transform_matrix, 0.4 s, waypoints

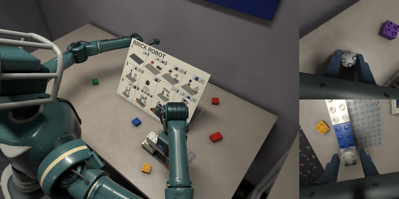R 359 -313 139, 0 0 -100, 99 12 0, 41. L 713 178 20, 40 -33 -86, -63 -78 1, 30. Base. Camera 48 -581 856, 42 52 -74, 77 -64 -2
right matrix: -0.122 0.993 -0.002 0.359 0.993 0.122 -0.002 -0.313 -0.001 -0.002 -1.000 0.139; gripper: 0.041
left matrix: 0.669 -0.629 0.396 0.713 -0.534 -0.777 -0.333 0.178 0.517 0.012 -0.856 0.020; gripper: 0.030
base: 0.000 0.000 0.000

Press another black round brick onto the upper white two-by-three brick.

right matrix: -0.121 0.993 -0.001 0.360 0.993 0.121 -0.001 -0.315 -0.001 -0.002 -1.000 0.172
left matrix: 0.666 -0.635 0.391 0.699 -0.540 -0.772 -0.335 0.186 0.515 0.012 -0.857 0.056; gripper: 0.021
